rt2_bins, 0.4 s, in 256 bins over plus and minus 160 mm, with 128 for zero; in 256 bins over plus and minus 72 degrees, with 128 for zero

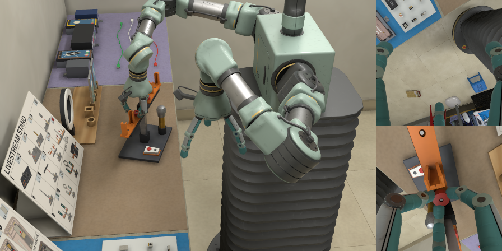R 502 -106 978, 7 -9 -99, 43 -90 11, 17, tips 0 -15 144, 17 10 146, -12 6 144. L 303 350 1189, 0 0 -100, 0 -100 0, 142, tips 0 82 147, 71 -41 147, -71 -41 147. Base. Camera 433 1345 1959, -6 -81 -59, -100 8 -1

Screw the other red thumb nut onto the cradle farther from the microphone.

0 127 127 127 135 122 104 223 128 128 128 128 128 128 128 128 128 128 128 128 128 128 128 0 128 128 128 128 128 128 128 128 128 128 128 128
